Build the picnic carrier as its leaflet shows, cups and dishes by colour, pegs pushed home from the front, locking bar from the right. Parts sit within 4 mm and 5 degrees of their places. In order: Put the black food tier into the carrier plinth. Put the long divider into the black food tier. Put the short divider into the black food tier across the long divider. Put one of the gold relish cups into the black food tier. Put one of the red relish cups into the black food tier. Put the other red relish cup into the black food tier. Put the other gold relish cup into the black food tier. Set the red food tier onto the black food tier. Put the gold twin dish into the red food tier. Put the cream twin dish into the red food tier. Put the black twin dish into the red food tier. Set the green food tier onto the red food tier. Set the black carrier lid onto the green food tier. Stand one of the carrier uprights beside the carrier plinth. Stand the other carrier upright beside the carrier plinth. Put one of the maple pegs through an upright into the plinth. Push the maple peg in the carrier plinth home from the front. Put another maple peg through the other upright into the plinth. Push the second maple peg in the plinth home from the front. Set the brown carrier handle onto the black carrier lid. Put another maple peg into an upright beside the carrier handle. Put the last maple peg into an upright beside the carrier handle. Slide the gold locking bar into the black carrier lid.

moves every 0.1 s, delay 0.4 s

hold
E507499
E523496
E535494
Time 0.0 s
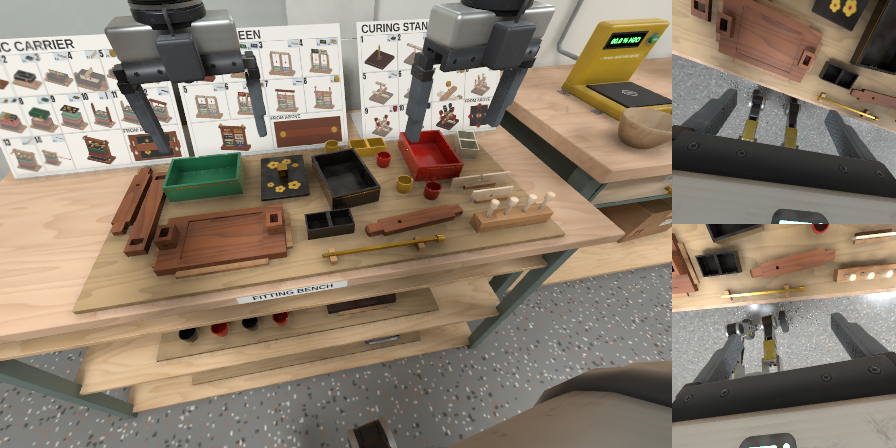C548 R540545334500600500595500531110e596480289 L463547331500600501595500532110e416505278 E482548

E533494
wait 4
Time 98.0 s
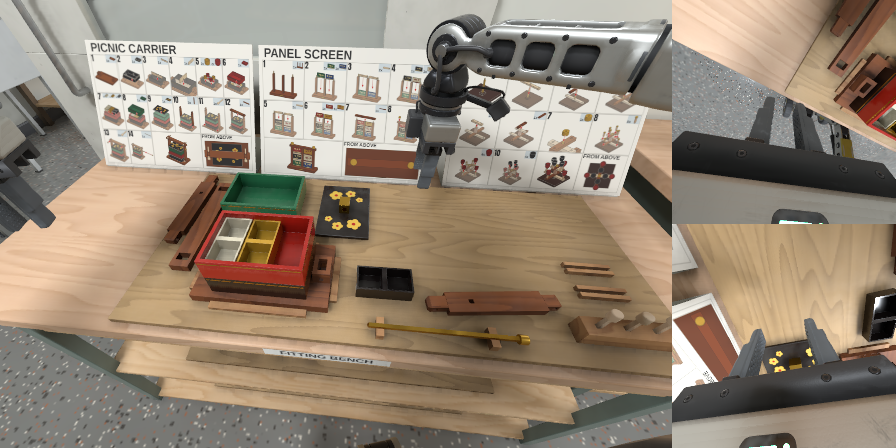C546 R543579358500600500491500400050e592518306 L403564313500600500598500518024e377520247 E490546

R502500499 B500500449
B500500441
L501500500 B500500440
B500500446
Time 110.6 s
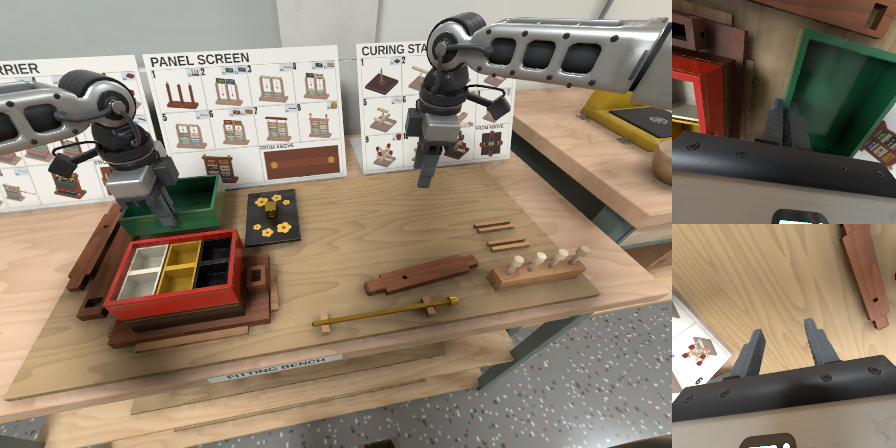C546 R543578358500600500491500400050e592517305 L428583338500600501483499598005e393521274 E490546

L526497446e488495483
L524509449e491498487
L521514455
L516513468
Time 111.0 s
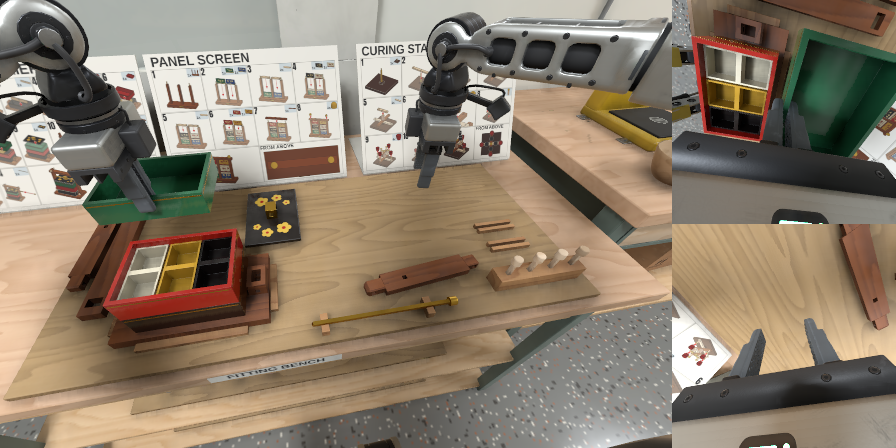C546 R543578358500600500491500400050e592517306 L434566324499600501483499598005e389515268 E490546

L510508481
L505504491
hold
hold
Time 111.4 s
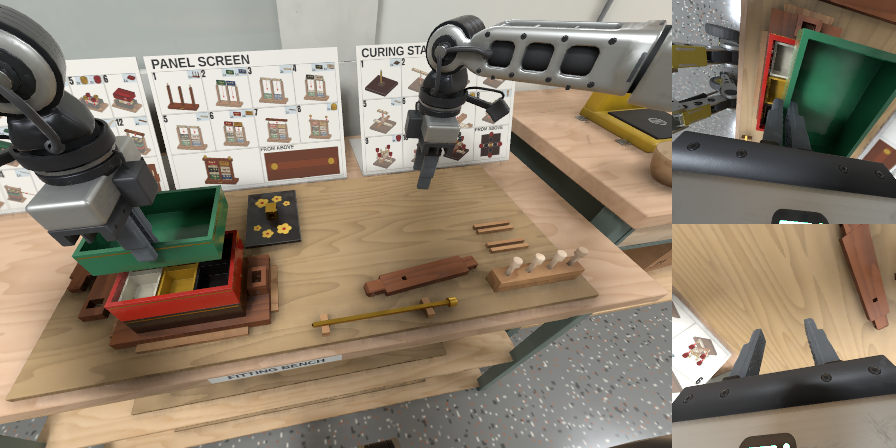C546 R543579358500600500491500400050e592518306 L445569302499600501483499598005e385515262 E490546

hold
L500503501
L500506501
L500507500
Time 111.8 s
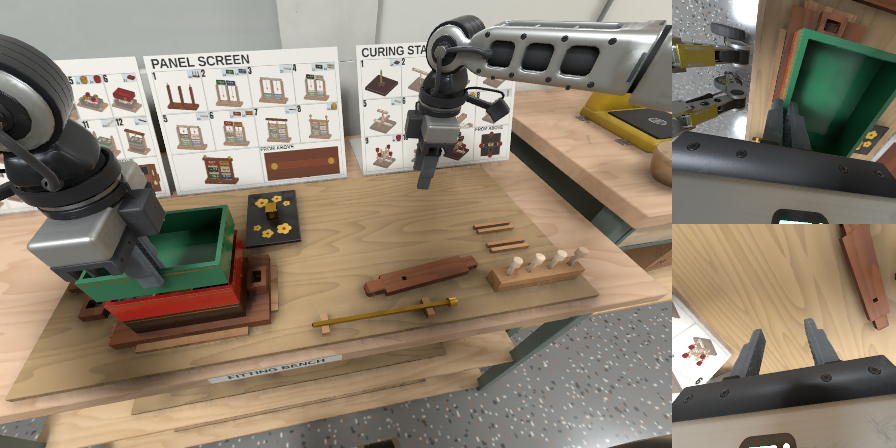C546 R543579358500600500491500400050e592518306 L447571297500600500483500598005e385515261 E490546

L500506500
L500504500
L500502500
L500501500
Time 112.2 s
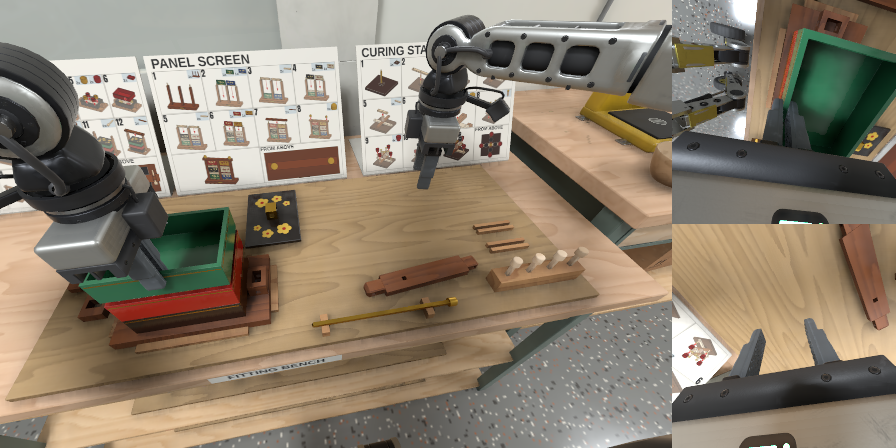C546 R543579358500600500491500400050e592518306 L447573297500600500483500598005e385516262 E490546

hold
hold
L500501500500500500519
hold
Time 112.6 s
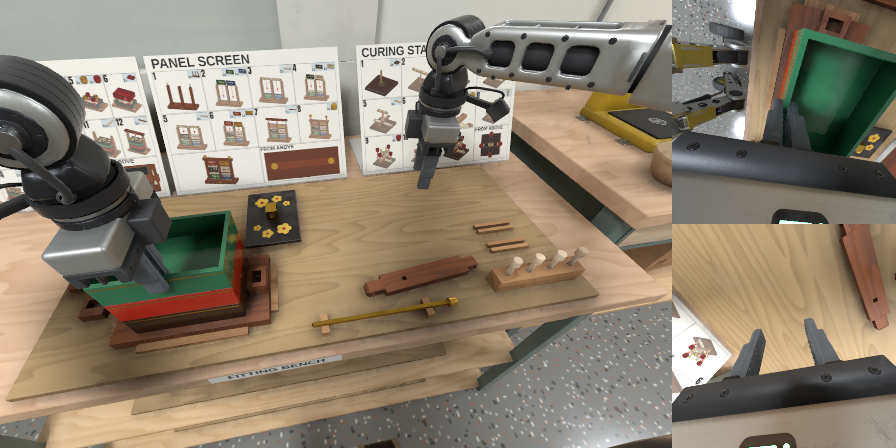C546 R543579358500600500491500400050e592518306 L447574297500600501483499598005e384517262 E490546

hold
hold
L500497500
L501491500
L501480500
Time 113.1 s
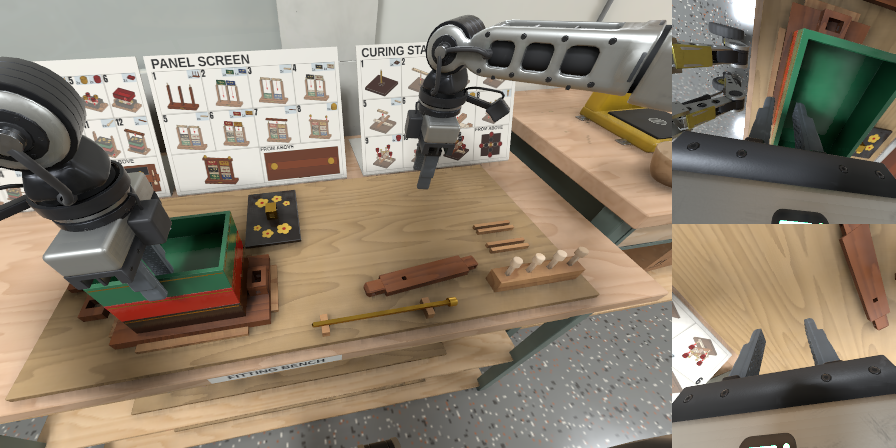C546 R543579358500600500491500400050e592518306 L447575297500600501483499598024e384517262 E490546

L500467500
L502461508e506481502
L507463521e514480512
L512473536500500500520
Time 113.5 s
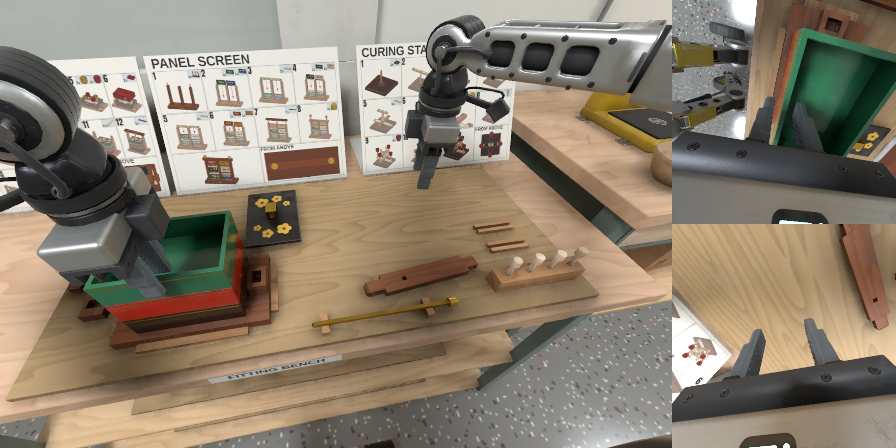C546 R543579358500600500491500400050e592518306 L447570297500600501483499598024e385515262 E490546

L516487547
L518497553
L519501555
L518506555
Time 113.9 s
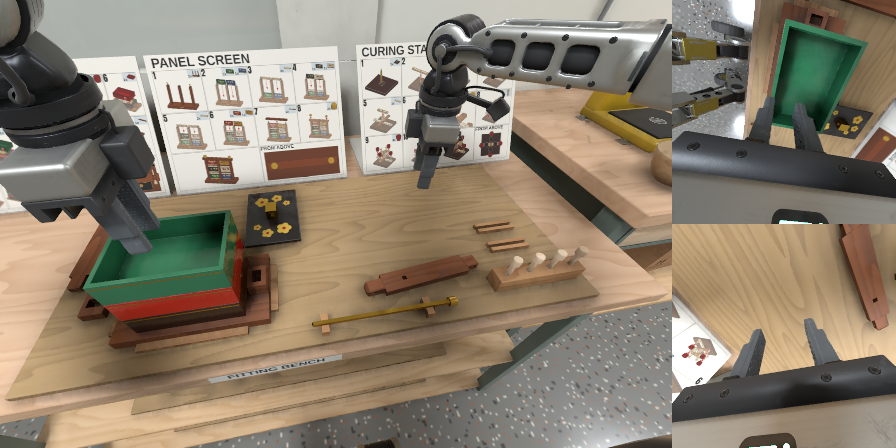C546 R543579358500600500491500400050e592517306 L449556304500600501483499598024e388509264 E490546

L518514553
L516526548
L513538540
L511546534
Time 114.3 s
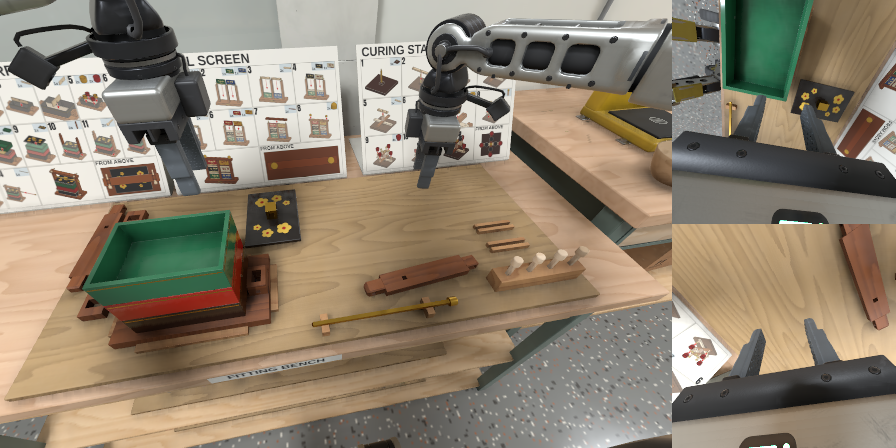C546 R543579358500600500491500400050e592517306 L457554327500600500483500598044e401507278 E490546

L509551530
L508550525500500500500
L507545521
L505535517
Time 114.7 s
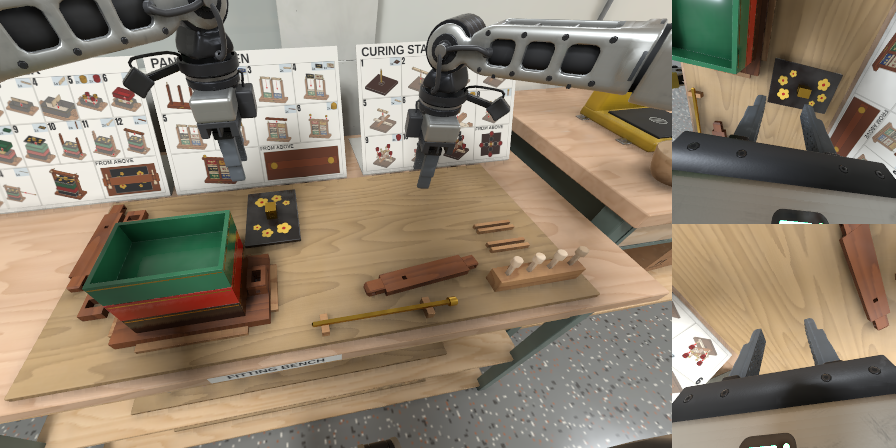C546 R543579358500600500491500400050e592517306 L464566346500600500483500598044e417513289 E490546

L503523511
L501512506
L500505502
hold
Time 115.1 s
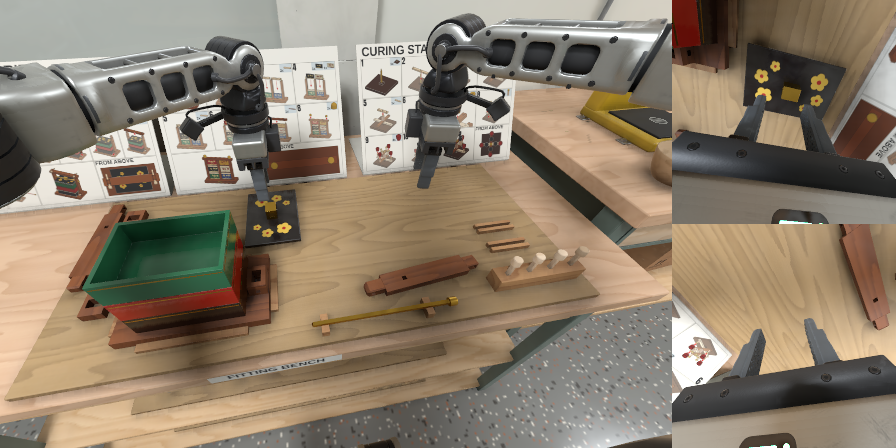C546 R543579358500600500491500400050e592517306 L468586356500600499483501598044e430525294 E490546

hold
hold
L499506500
L499512500501500499500
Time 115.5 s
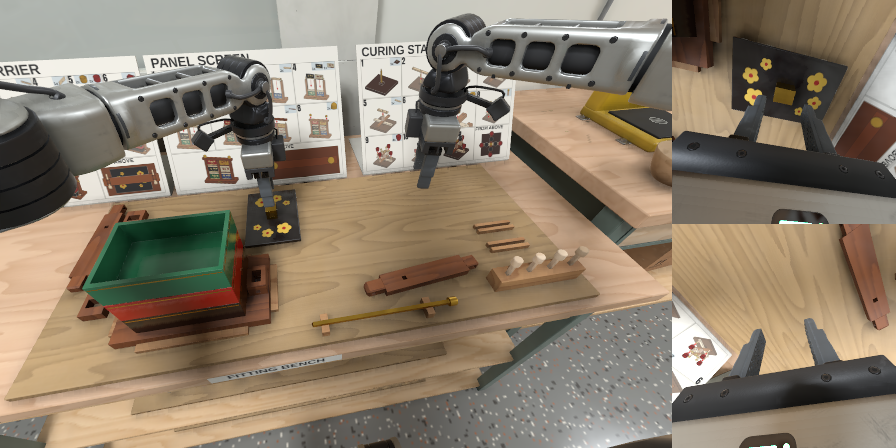C546 R543579358500600500491500400050e592517306 L468590359500600500483500598044e434528296 E490546

L499519500
L499523500
L500520500
L500512500
L500506500
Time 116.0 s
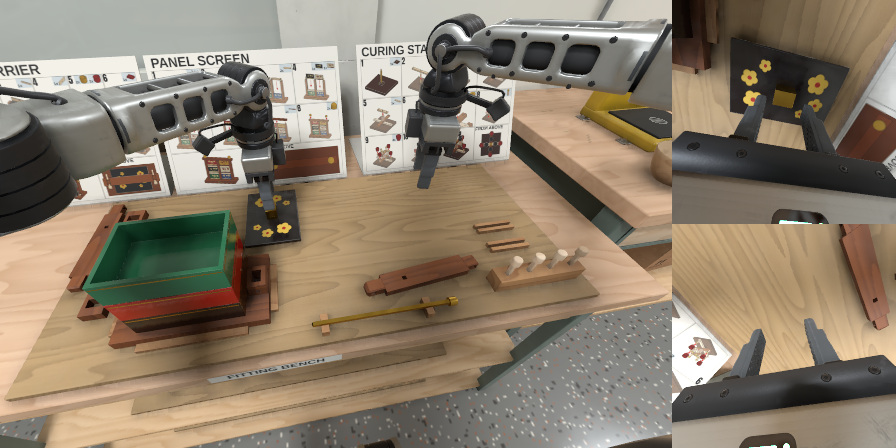C546 R543579358500600500491500400050e592517306 L468593359500600501483499598044e434530295 E490546

L500503500500500500460
L500501500500500500460
L500500500500500500473
hold
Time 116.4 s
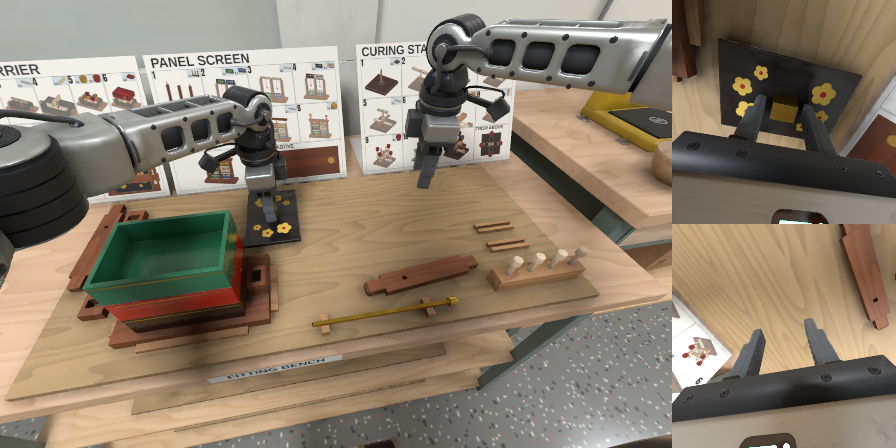C546 R543579358500600500491500400050e592517306 L468601359501600501483499599044e434534295 E490546

L500499500
L500493500
L500483500
L500468500500497500500
L500455500500492500500
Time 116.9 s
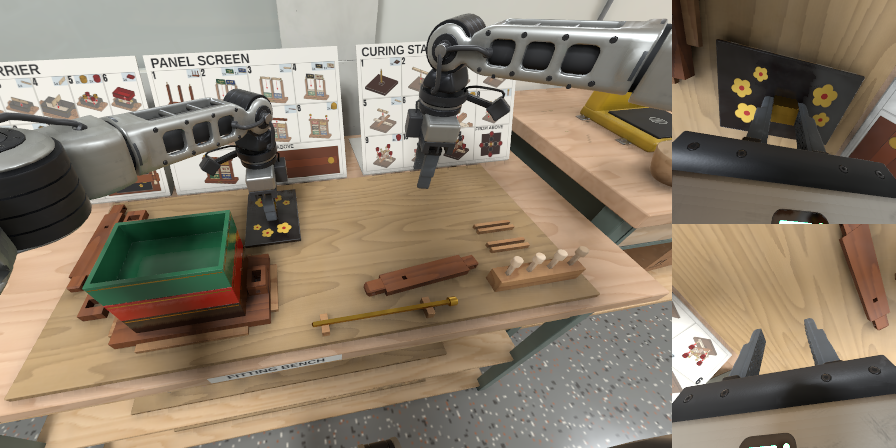C546 R543579358500600500491500400050e592517306 L468602359501600501483499599028e434534295 E490546

L500444500500482500500
L500439499499473500500e501467498
L497441495499469500500e498465496
L495446489500468500500
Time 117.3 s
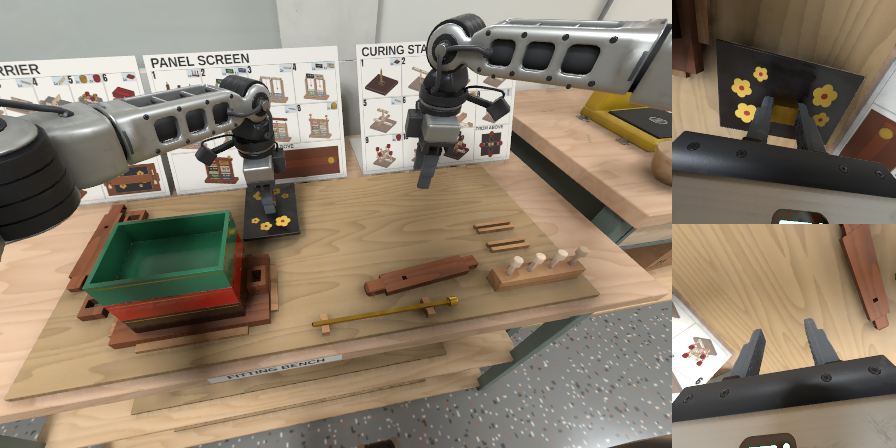C546 R543579358500600500491500400050e592517306 L468594358501600501481499598028e433531295 E490546

L489459477500467500500
L483473465499466500500
L477487454499466500500
L474497447499467500500
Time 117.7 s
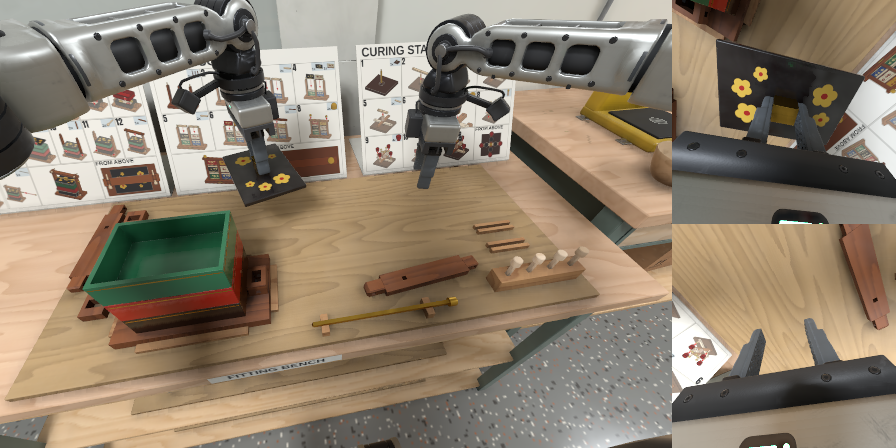C546 R543579358500600500491500400050e592517306 L468569358501600501447500585028e432517294 E490546

L473504443499468500500
L473508444499468500500
L476511449499470500500
L479513456499474500500
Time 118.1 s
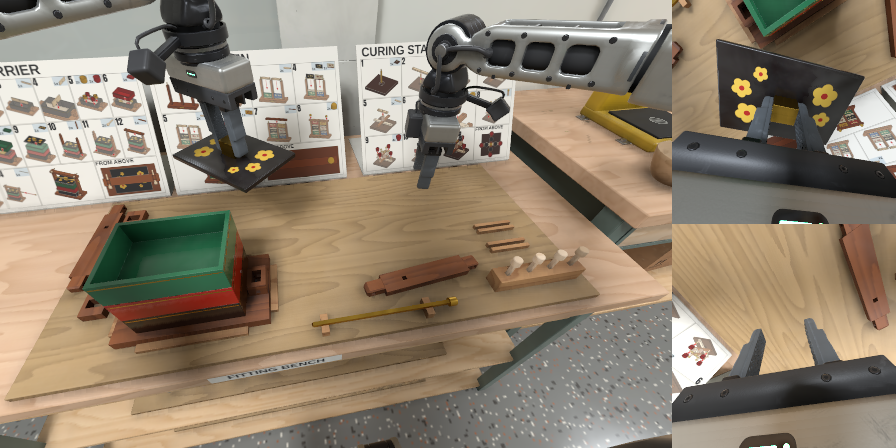C546 R543579358500600500491500400050e592517306 L461556343500600501413500549028e415508287 E490546

L485512468499481500500
L491509481499489500500
L496504492499495500500
hold
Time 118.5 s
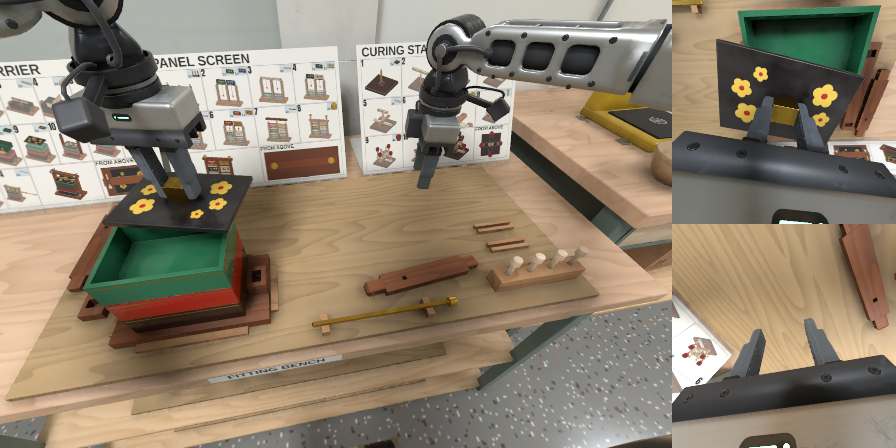C546 R543579358500600500491500400050e592517306 L448560318500600501400500498028e392508268 E490546

L500500500
hold
L501501500
L501505500501499500500
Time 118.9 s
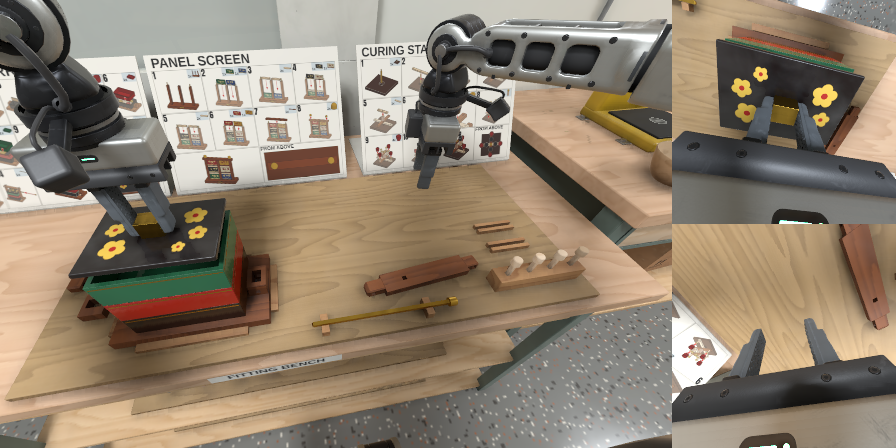C546 R543579358500600500491500400050e592517306 L445563310500600500401500483028e388509265 E490546

L501508500
L500508500
L500507500
L500505500
L500503500
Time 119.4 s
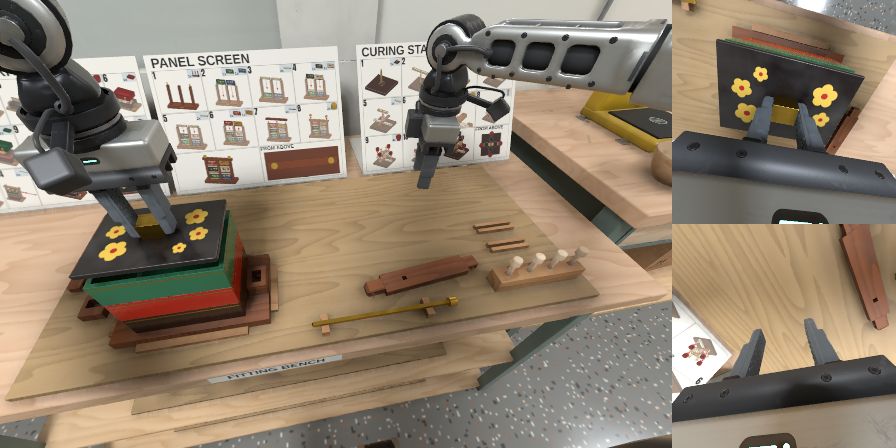C546 R543579358500600500491500400050e592517306 L445564310500600501402500482028e388510265 E490546

hold
hold
L500502500500500499516
hold
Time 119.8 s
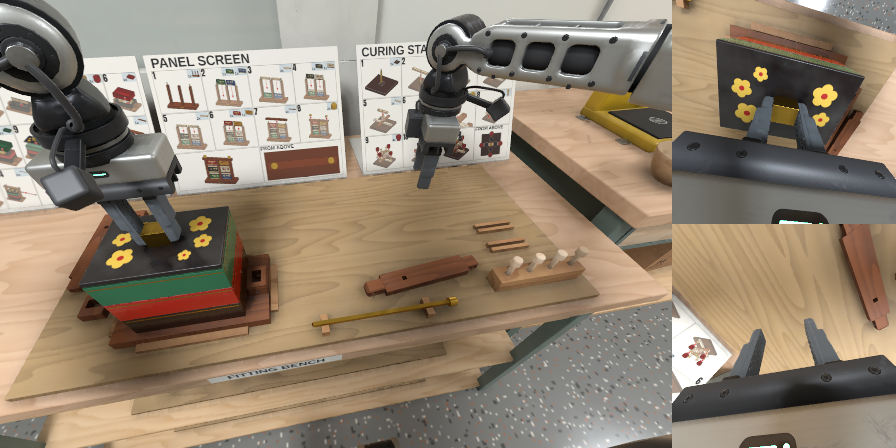C546 R543579358500600500491500400050e592517306 L445567310500600501402500482028e388510265 E490546

hold
L500500500500500500500
L500498500
L500493500
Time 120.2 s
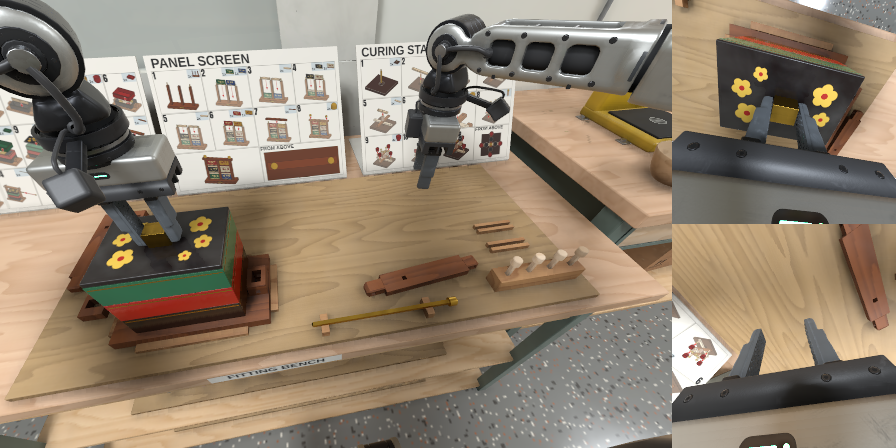C546 R543579358500600500491500400050e592517306 L445567310500600501402500482044e388511265 E490546

L500486500e501491498
L499473501e502486497
L496465503501500500500e503485496
L482478515503500501500
